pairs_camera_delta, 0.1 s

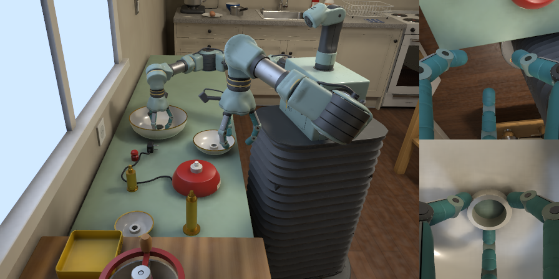R -222 -56 1517, -3 86 50, 72 36 -59, 48, tips 0 -31 146, 27 16 147, -29 17 146. L 69 -3 951, -3 87 50, -36 -48 80, 60, tips 0 38 147, 33 -19 147, -32 -19 147. Base. Camera 733, 3 -87 -50

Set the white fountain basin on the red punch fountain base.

R: position x=+0 y=+0 z=+0 rotation rx=+0.0 ry=+0.0 rz=+0.1 grip=-18 thumb thumb_x=+0 thumb_y=+25 thumb_z=-11 index index_x=-30 index_y=-17 index_z=-17 middle middle_x=+30 middle_y=-18 middle_z=-16 | L: position x=+0 y=+0 z=+0 grip=+1 thumb thumb_x=+0 thumb_y=+1 thumb_z=+0 index index_x=+0 index_y=+0 index_z=+0 middle middle_x=+0 middle_y=+0 middle_z=+0 | base forward=+0 left=+0 turn_left=+0.0
